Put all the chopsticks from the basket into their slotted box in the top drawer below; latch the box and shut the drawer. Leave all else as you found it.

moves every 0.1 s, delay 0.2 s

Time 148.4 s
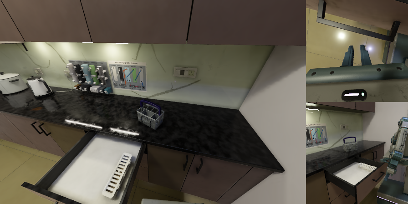C533 R395681267497595531599500510016e463568240

R507498529501500501500
R509498536503500501500
R512499547505500501500
R514499558507500501500
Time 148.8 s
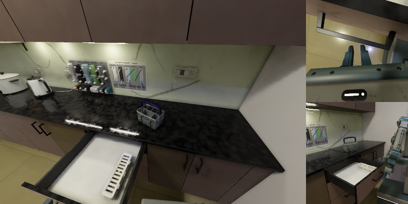C533 R397680273497595531599500510016e464567242

R516498562508500500500
R516498561508500500500
R515498560508500500500
R515498559508500500500
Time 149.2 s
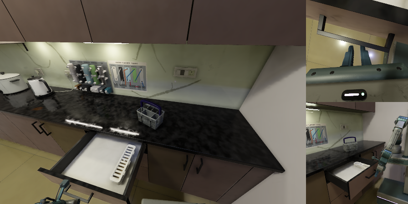C533 R403680297495592540599501510016e463566249

R515497559508500500500
R515497558508500501500
R515496559509500501500
R515496558509501500500
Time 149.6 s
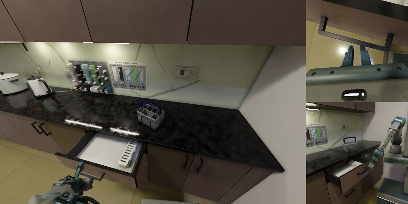C533 R408680317494588548599501511016e462567254

R516496559508501500500
R516495559508500500500
R516495559508500500500
R515495555508500500500
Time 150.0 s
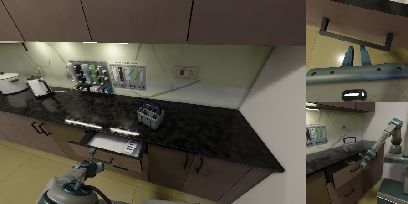C533 R413680340493582557599501510015e459571260

R514495547507500500500
R511495537506501500500
R509495526
R507495517
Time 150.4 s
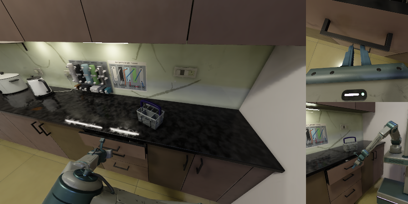C533 R419680363492576565599501511015e456578270

R504495509
hold
hold
R500500499
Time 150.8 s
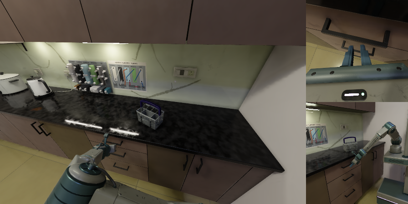C533 R421679370493574566600501510016e456578272

hold
hold
R500500501
R501500504
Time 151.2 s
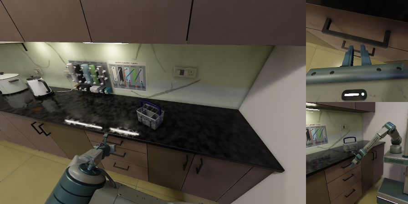C533 R421679370493574567600500510016e456578272

R502500505
R502500505
R502500505
R502500507
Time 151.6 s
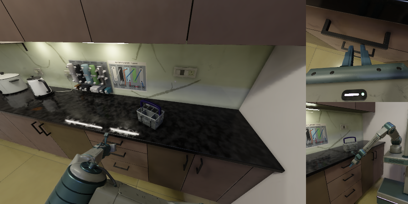C533 R421679371493574566600500510016e456578273

R502500509
R500500500 B500500500
hold
hold
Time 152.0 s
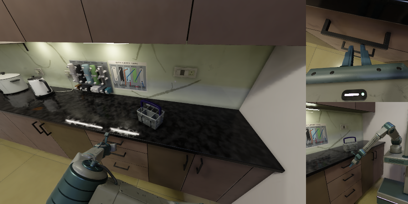C533 R421679371493575566600500510016e456578274

hold
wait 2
R498495493
R496490484
R493482473500499500500
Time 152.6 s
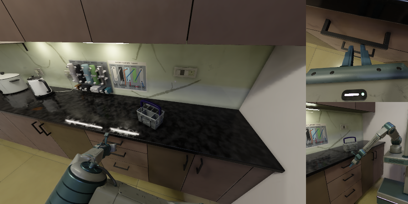C533 R421679371493574566600500510016e456579274

R492475468499498500500
R492464475497496498500
R493455486495494497506
R496450497493492496500
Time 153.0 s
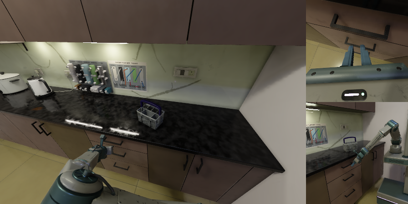C533 R418671360492575566599500512016e461569265

R497448501492491496508
R497447504492490496500
R497447505492490496503
R496447504492491496500
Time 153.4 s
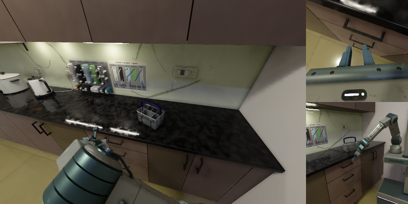C533 R417653358490581558597497522025e473555272

R497448504492491496504
R499448505492490496500
R503449507492490496504
R509450510492490496500
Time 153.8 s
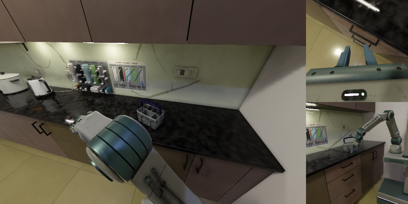C533 R415630360488587547593494536032e486546282

R514452512492489495504
R522456516492489495500
R528462519493490494503
R535470522493491494500
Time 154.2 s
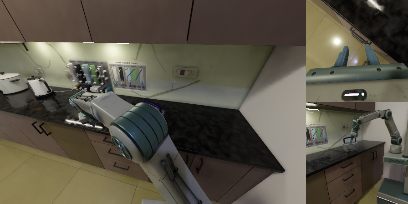C533 R420606364488593533585493552040e495543290

R540477523494491495500
R545484525495492495500
R547489525496493496504
R547494525497494496500
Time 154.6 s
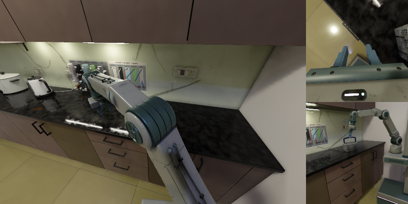C533 R436595373491597523577492564043e502543297

R548497525497494496500
R548498525497495496500
R548499526497495496504
R548499526497495496500
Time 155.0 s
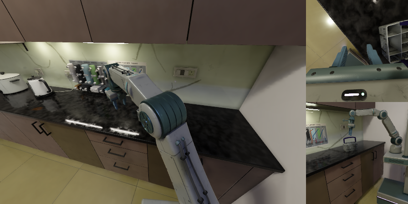C533 R453592382495598518571491570047e507542301

R548499525497495496500
R548499525498494496500
R548499525498494496503
R545498523498495496500
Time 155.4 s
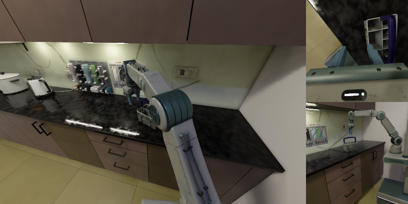C533 R473592393499599513565490576051e513544308

R539499520498496496500
R529499515498497497500
R519500510
R509500505500499499500
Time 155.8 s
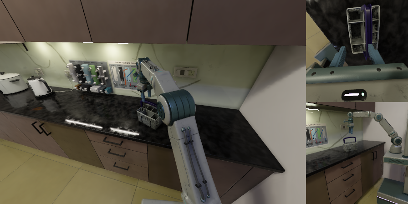C533 R492591403504599510558489581054e518547315

hold
hold
R500500500
R500501501499500500497
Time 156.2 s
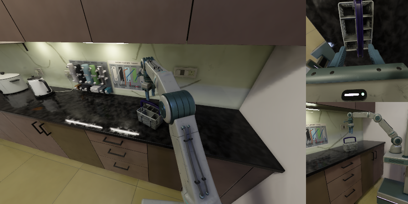C533 R497591405506599509556489582054e519549318

R499506504498501501500
R498513510496501503493
R498520514494502504500
R498526515494502504500
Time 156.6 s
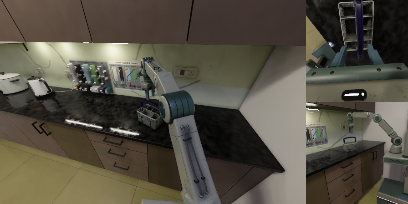C533 R497592406505600508557491582051e519550319

R498527511496502503500
R499524504
R500519500
R500515499500500500500
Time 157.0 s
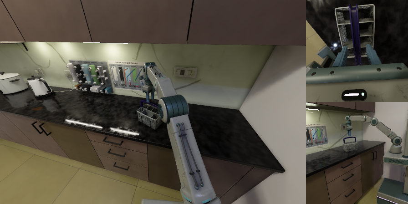C533 R496602411500600500559500581045e519559328

R500508500
R500503500
hold
R500500500500500500460
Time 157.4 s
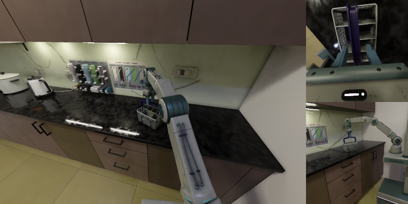C533 R496608412500600500559500580045e519559328

R500499500500500500460
R500499500500500500463
hold
hold
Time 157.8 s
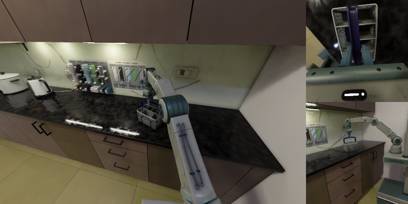C533 R496608412500600500559500581019e519559328

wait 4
R501498500
hold
hold
R500500500
R500498500
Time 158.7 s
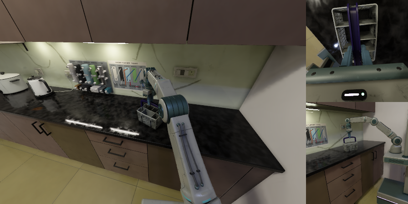C533 R496608412500600500559500580019e519559328

R500491500
R502483499500501500500
R511481498500505500500
R521484496500511500500
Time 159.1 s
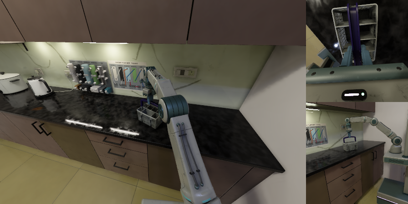C533 R496605412500600500560500580019e519559328

R530490494500515500500e509485488
R534496492500518500500
R535499492500519500500
R537499493500519499500
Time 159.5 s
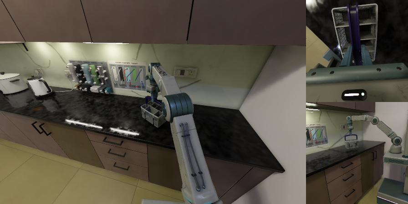C533 R505601410500600500572500569019e522556326

R537499493500519499500
R536500493500519500500
R536499492500519500500
R537499492499519500500
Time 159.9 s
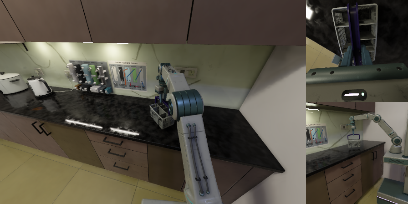C533 R522601406500600500590500543019e529548319

R536499493499519500500
R536500493500519499500
R536499493500519499500
R536499492500519499500
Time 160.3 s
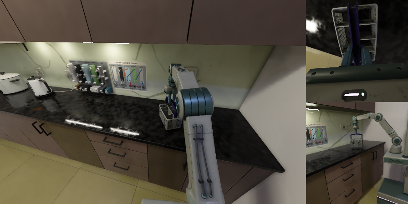C533 R536601404500600500598500520019e532546317

R535500493500518500500
R532501494500517500500
R522509495500512500500
R512517497500507500500
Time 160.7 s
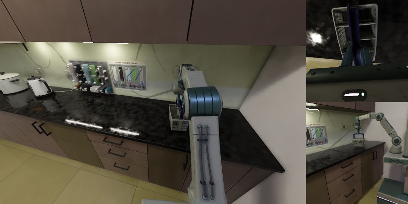C533 R551601401500600500600500493019e536544314

R505518499
R502514499
R500508500
R499503500
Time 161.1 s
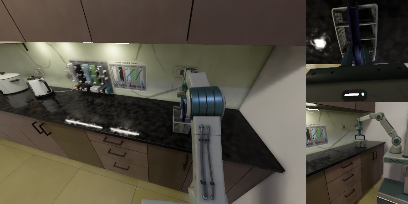C533 R556607400500600500599500483019e538543314

hold
hold
R500495500499500500526
R500488500
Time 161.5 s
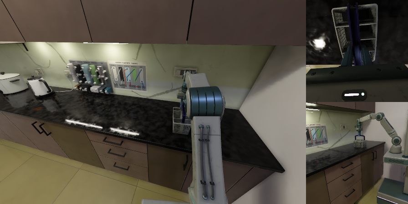C533 R556609400500600500599500483019e538543314

R500476499500500500500
R499467496500500500530
R496466483
R492471468500500500535
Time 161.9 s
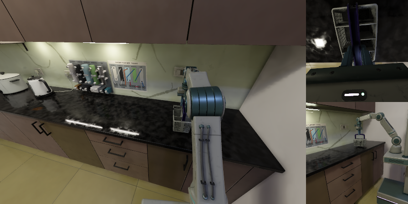C533 R555602399500600500599500483019e538543314

R488478455
R487487451500500500504
R488492454
R490493459
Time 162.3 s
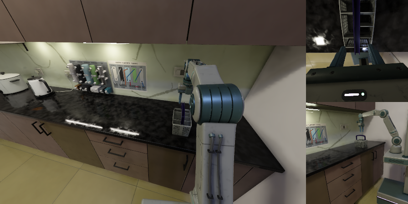C533 R552591385500600500599500483059e537536302

R492495469
R495497480
R497498491
R499499497
